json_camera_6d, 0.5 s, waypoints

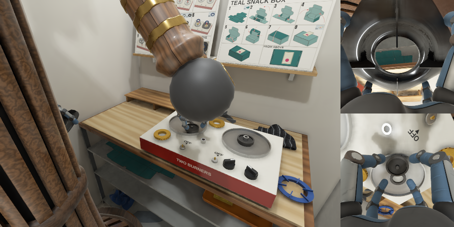R 104 35 802, 1 88 47, -82 -26 51, 83, tips 0 -51 179, 52 0 179, 0 51 179, -52 0 179. L -557 62 786, 13 81 57, -99 14 2, 195, tips 0 126 167, 127 0 167, 0 -127 167, -127 0 167. Base. Camera 1362, -1 -88 -47
{"right": {"position": [0.104, 0.035, 0.802], "rotation": [-0.570, 0.388, -0.724, -0.822, -0.261, 0.507], "gripper": 0.083, "thumb": [0.000, -0.051, 0.179], "index": [0.052, 0.000, 0.179], "middle": [0.000, 0.051, 0.179], "ring": [-0.052, 0.000, 0.179]}, "left": {"position": [-0.557, 0.062, 0.786], "rotation": [0.067, 0.571, -0.818, -0.990, 0.143, 0.018], "gripper": 0.195, "thumb": [0.000, 0.126, 0.167], "index": [0.127, 0.000, 0.167], "middle": [0.000, -0.127, 0.167], "ring": [-0.127, 0.000, 0.167]}, "base": [0.000, 0.000, 0.000]}

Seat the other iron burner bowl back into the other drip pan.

{"right": {"position": [0.105, 0.057, 0.813], "rotation": [-0.570, 0.388, -0.724, -0.822, -0.261, 0.507], "gripper": 0.083, "thumb": [0.000, -0.051, 0.179], "index": [0.051, 0.000, 0.179], "middle": [0.000, 0.051, 0.179], "ring": [-0.051, 0.000, 0.179]}, "left": {"position": [-0.557, 0.062, 0.786], "rotation": [0.067, 0.572, -0.817, -0.990, 0.143, 0.018], "gripper": 0.195, "thumb": [-0.006, 0.084, 0.178], "index": [0.060, -0.001, 0.180], "middle": [0.001, -0.062, 0.180], "ring": [-0.064, -0.001, 0.179]}, "base": [0.000, 0.000, 0.000]}
